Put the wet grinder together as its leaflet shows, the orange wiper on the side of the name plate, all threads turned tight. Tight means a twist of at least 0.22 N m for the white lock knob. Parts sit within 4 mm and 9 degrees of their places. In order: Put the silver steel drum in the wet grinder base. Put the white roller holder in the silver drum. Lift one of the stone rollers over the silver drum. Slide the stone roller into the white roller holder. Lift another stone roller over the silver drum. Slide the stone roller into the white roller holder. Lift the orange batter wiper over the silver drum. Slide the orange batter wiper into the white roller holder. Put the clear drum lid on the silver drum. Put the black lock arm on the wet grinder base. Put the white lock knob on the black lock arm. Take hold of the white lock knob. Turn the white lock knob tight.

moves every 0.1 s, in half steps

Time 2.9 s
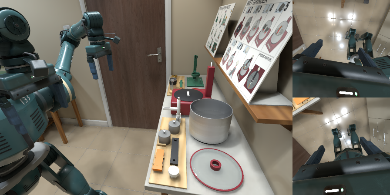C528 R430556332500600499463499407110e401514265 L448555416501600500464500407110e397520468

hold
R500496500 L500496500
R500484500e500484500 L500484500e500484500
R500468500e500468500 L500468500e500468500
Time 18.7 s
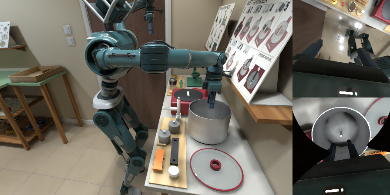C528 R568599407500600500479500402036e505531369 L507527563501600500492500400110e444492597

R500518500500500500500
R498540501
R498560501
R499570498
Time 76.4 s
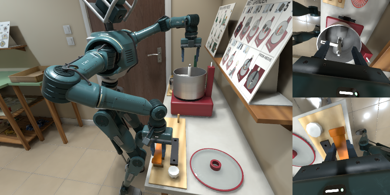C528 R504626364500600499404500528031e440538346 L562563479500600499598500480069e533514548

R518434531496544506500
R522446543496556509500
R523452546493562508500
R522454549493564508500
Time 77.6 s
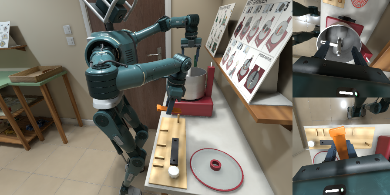C528 R517594395476597506507495600031e468539348 L562563479500600499598500480069e533514548

R523458560516558523500 L500478500
R523460560522556525500 L499458498499502498497
R524460562523556524500 L492444488496514496500e489470496
R526460561523554524500 L482444473492528493492
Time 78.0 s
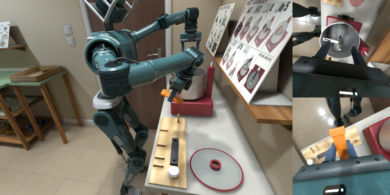C528 R522586406467590529544487589031e477539350 L561556478502600498597498476066e531510548

R527460563526554525500 L470456454484550486500
R529460562526554525500 L461472441478566482494
R530460559526554525500 L454480436474574479500
R530458559526554525500 L452480432476574479493
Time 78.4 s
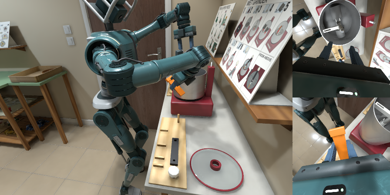C528 R528577419469575558577484562031e480539351 L553548467510598481576480438053e531509549

R532458560526554525500 L451478433476574479500
R533458557523554524500e494496496 L451478433475574481495
R531462554522550522500e491494496 L454480440476568483500
R528466546522544521500 L459482449478560484497
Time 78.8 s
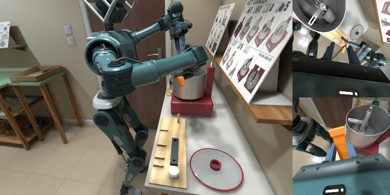C528 R534568432483558579596493525031e479539351 L543544453508591459530459414041e533513548

R522474534517534516500 L469486460485544488500
R513482522512524510500 L479490472489530492500
R508492512 L489496488496516496500
R503498505501504502500 L496500497
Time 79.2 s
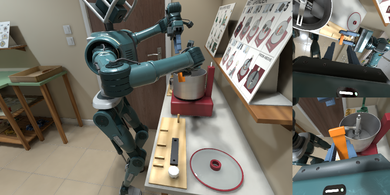C528 R538564438494550586600500507031e477539350 L538541447503587450505450413038e534516546

hold
hold
R499500498
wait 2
R499502498
hold
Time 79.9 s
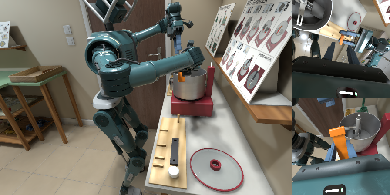C528 R538564437494550586600500506031e477539350 L538542447503587451505450413038e534516546

hold
hold
L501518488
L504536478497502499500
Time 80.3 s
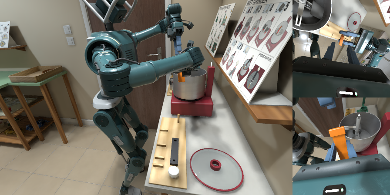C528 R538564437494550586600500506031e477539350 L538544445503587450505450413038e534517545

L504546471e506518486
L504548471e505516484
R500498500 L502540477
L501528484
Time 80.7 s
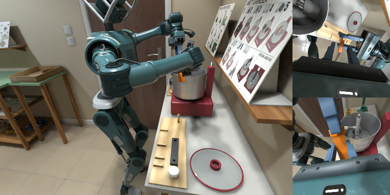C528 R538564437494550586600500506031e477539350 L539553440503586450504449414038e535520541

L500514491
hold
hold
L501500502499500498462
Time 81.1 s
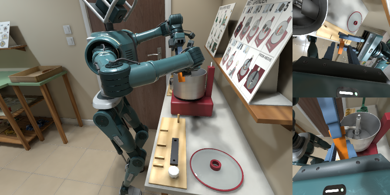C528 R538564437494550586600500506031e477539350 L539554439503586450504449414038e536521540

hold
L500500500
hold
hold
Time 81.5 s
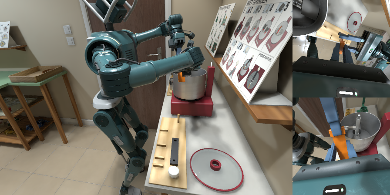C528 R538564437494550586600500506031e477539350 L539554439504586449504449414012e536521541

hold
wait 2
R500500500500500500523
hold
hold
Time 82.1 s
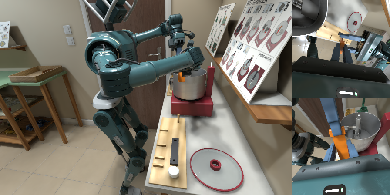C528 R538564437494550586600500506040e477539350 L539554439504586449504449414011e536521541

hold
hold
hold
R501494488
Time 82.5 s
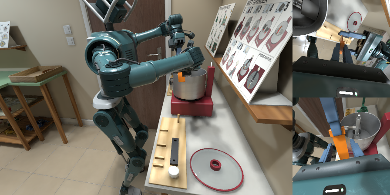C528 R538564437494550586600500506054e477539350 L539554439504586449504449414011e536521541

R502482468
R503476447498496496500
R502478432496486493500
R499496431495472485500
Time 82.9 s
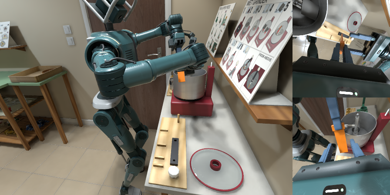C528 R538560427492551585599498511054e475538349 L539554439504586449504449414011e536521541

R497522441490458476500
R494540452486450471500 L502498513509506500500
R495546454485446470500 L503492532524516499500
R494546452484446468500 L502484557541526497500
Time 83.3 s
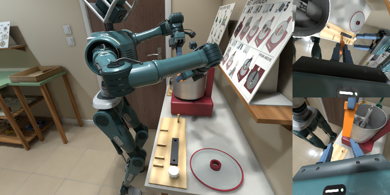C528 R537566415476561575588481544054e480539351 L539554442502590456499456410011e535520540

R495546451486446467500 L506478582557536494500
R497546450487446469500 L507482595560536494500
R497546450485446470500 L511498593549530495500
R499546449484446468500e509498504 L513514579532520497500
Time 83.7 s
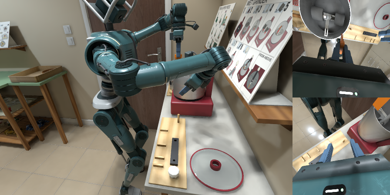C528 R537576404466575556557469576054e484540353 L541551461499600493475493403011e533512537

R500546451484446468500e503494501 L514522558
R502544450486446467500 L508520534504502500500
R503544447487446469500
R503544447486446469500 L501502502
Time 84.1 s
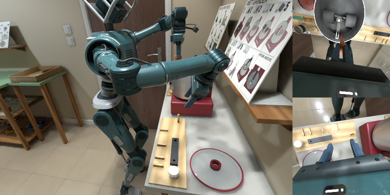C528 R537585395467587536521469593054e483540353 L543554469500600500471499404011e533513542

R503544449484446468500
R506542450484446468500
R506542450486446469500
R508544449486446469500
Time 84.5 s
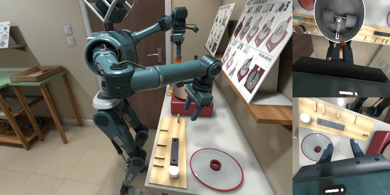C528 R538595383480597513471482594054e478541351 L543554469500600500471500404011e533513542

R511544447487446471500
R520546445489444474503
R530550444492440479500
R542556441495438487507 L500500500
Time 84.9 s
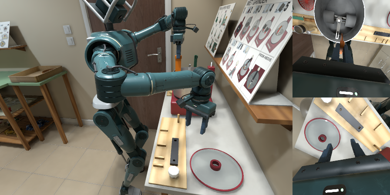C528 R543606371497600501433497574057e473543349 L543554469500600500471500404011e533513542

R553560440499436494500
R557558440499440498500
R555554445500444500500e552516523
R545544455500454500500
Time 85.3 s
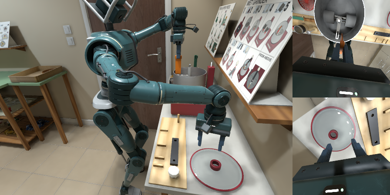C528 R554618359499600500407499538061e482547353 L543554469500600500471500404011e533513542

R533532468499466498500
R520520481499478498500
hold
R502500499
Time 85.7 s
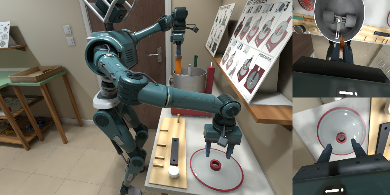C528 R559623354500600500402500521061e487549355 L543555469500600500471500404011e533513542

hold
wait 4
R503500501
hold
hold
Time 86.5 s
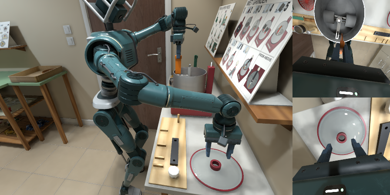C528 R559623354500600500402500521061e487549356 L543554469500600500471500404011e533513542

hold
L505502513500496500500
L510506524500492500500
L510510524499492503500
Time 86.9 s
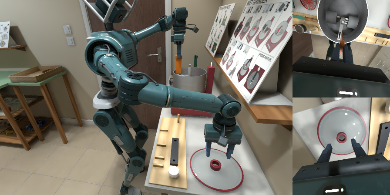C528 R559623354500600500402500521061e487549356 L544555472500600500475500403011e533514545

L505512515501494502500
hold
hold
hold
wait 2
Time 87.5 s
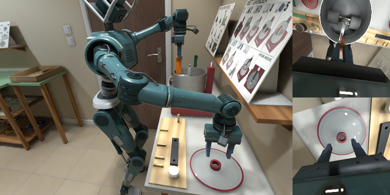C528 R559623354500600500402500521061e487549356 L544557473499600500477500403011e533515546

L500500500
L500504500
L501510502498500501500
L499512503
L498512501
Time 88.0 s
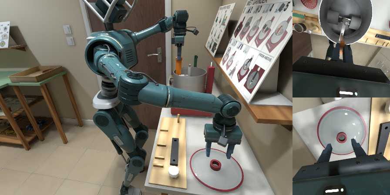C528 R559623354500600500402500521061e487549356 L544558474499600499477499403011e534516547

L500512500
L500512500
L500508500
hold
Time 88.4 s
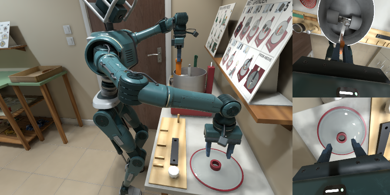C528 R559623354500600500402500521061e487549356 L544560474499600499477499403011e534517547

hold
L500504500
L500524500
L499548498
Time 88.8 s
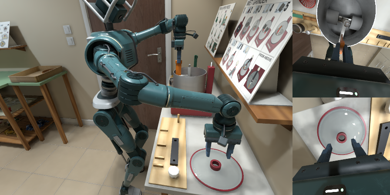C528 R559623354500600500402500521061e487549356 L544564474499600499477499403011e534518547

L498564496500496500500
L498570496500494500500e506526499
L499558498500494500500
L499542498
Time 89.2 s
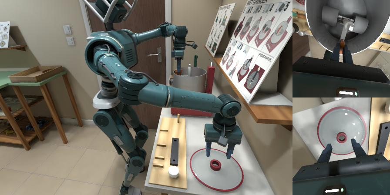C528 R559623354500600500402500521061e487549356 L544576473499600500480499402011e535523547

L499530498
L500524500
L500514500
hold
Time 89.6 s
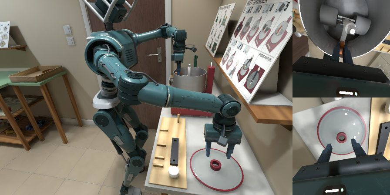C528 R559623354500600500402500521061e487549356 L544581473499600499481499402011e536526547

R500500500
hold
L500500500500500500500
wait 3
R497520499 L500500500500500500521
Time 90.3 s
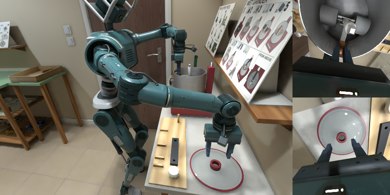C528 R559623354500600500402500521061e487549356 L544581473499600499481499402011e536526547

R496540497 L500498500
R496552497503500501500 L500478500501500502500
R497552499 L501452502
R497544499 L502426508
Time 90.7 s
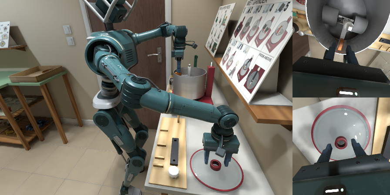C528 R559632354500600501402499521061e488553357 L544576473499600500480499402032e535523547

R500532500499500498460 L504414521
R500518500499500498460 L508426552
R500506500500500500460 L512448581
R500500500500500500460 L515466600
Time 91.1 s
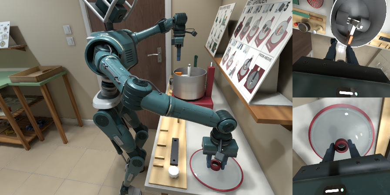C528 R559637354500600501402500521039e489555358 L546560486499600499480499402032e532517556

R500498500500500500460 L515474605
L514478603e465498582
R500498500 L514478603e461498578
L515476605e457502575
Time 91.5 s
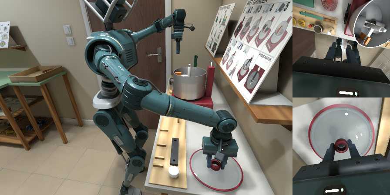C528 R559637354500600501402500521039e489555358 L549555508499600499480499402032e525518575

L515476605e455504570
L514478603e450492561
L514480594e453492553
L510482573e465498538
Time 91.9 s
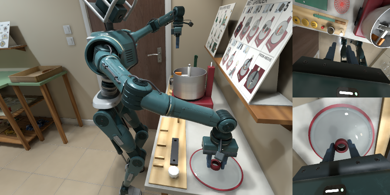C528 R559637354500600501402500521039e489555358 L552550529499600499480499402032e514517589

L507490550
L505496527
hold
L500500500502500499500
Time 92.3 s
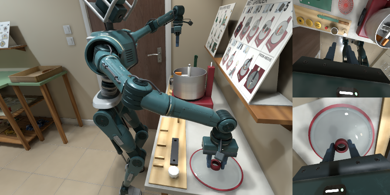C528 R559637354500600501402500521039e489555358 L552549534499600500480499402032e511518592

hold
R500496500
R498474501
R495448507
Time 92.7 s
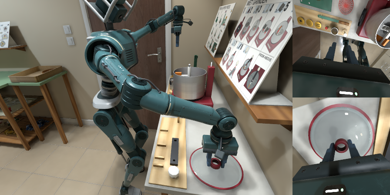C528 R558633354500600501402500521039e488554357 L552549534499600500480500402032e511518592

R480424528
R462412548
R453406562
R451404572501502502500
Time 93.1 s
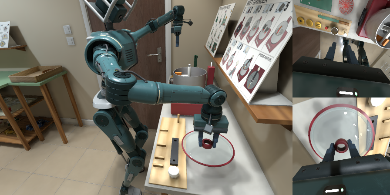C528 R550615364501600500402501521039e479546352 L552549534499600500480500402032e511518592

R459404579
R471402584
R489402589
R500404594
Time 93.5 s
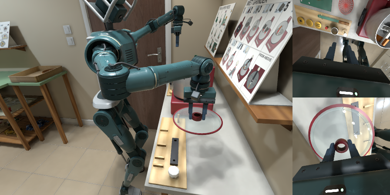C528 R545594382500600500402500522039e476541350 L552549534499600500480500402032e511518592

R507406595e551472517
R510406596e558464527
R512406595e564464533
R512406595e566470538
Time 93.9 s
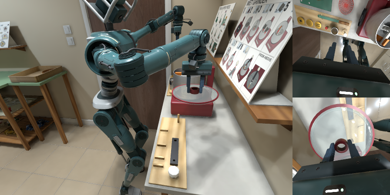C528 R547574402500600499402500522039e488535355 L552549534499600500480500402032e511518592

R512408595e568464546 L500498500
R513416601503498501500e565448553
R516434611e566442565
R520454620e565442575
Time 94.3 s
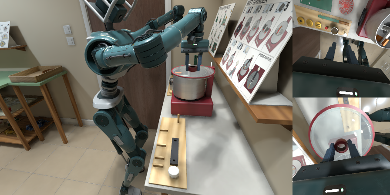C528 R550558424499600500402499521039e502525367 L552549534499600500480500402032e511518592

R524476624e562450583
R525490626499502498500e558462589
R526498628
R526500628
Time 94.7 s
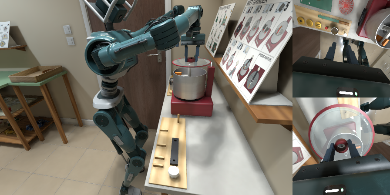C528 R555556452499600499402499522039e515516387 L552549534499600500480500402032e512518592

R524504618
R519508600
R513520561
R507532523
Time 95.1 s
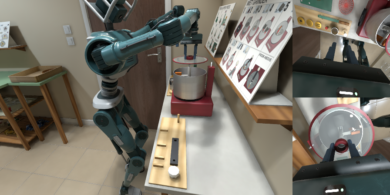C528 R558559469499600499402500522039e522516405 L552549534499600500480500402032e511518592

R504524503
hold
R500500500
hold
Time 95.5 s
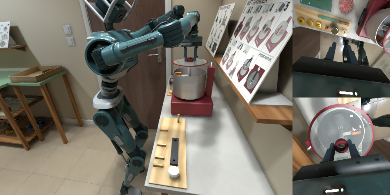C528 R558561469500600500402500522039e523518405 L552549534499600500480500402032e511518592

hold
hold
R499516498
R500532496
R500540496
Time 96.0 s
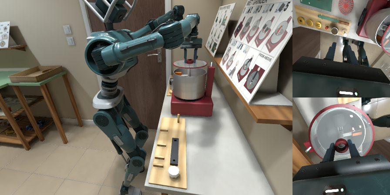C528 R558564469500600500402500522039e523519404 L552549534499600500480500402032e511518592

R501538497
R500530500
R500524500
R500514500
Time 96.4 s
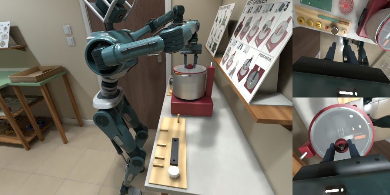C528 R559571469500600500402500522039e524523403 L552549534499600500480500402032e511518592

hold
hold
hold
R500502500
R500506500
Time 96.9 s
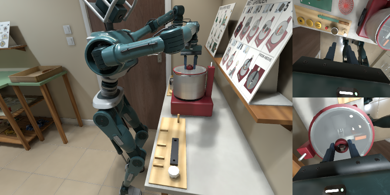C528 R559572469500600500402500522039e524523403 L552549534499600500480500402032e511518592

R500510500
R500510500
R500510500
R499510503
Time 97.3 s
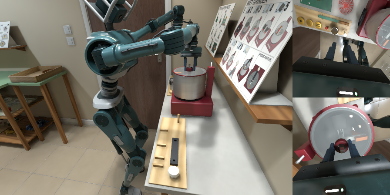C528 R559575469499600500402499522039e524524403 L552549534499600500480500402032e511518592

R499510503
hold
R500506500
R500500500
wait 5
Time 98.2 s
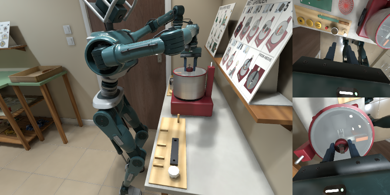C528 R559575469500600500402500522039e524525403 L552549534499600500480500402032e511518592

R500500500500500500517
hold
hold
hold
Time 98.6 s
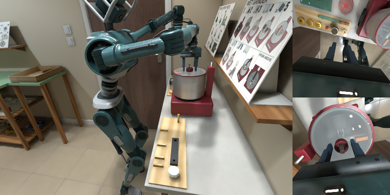C528 R559575469500600500402500522056e524525403 L552549534499600500480500402032e511518592

hold
hold
R500476500
R498452496
R491440482
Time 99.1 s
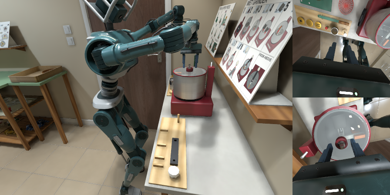C528 R558569468500600500402500522056e524522403 L552549534499600500480500402032e511518592

R480446461
R466466428
R455492402501500502500
R449506389
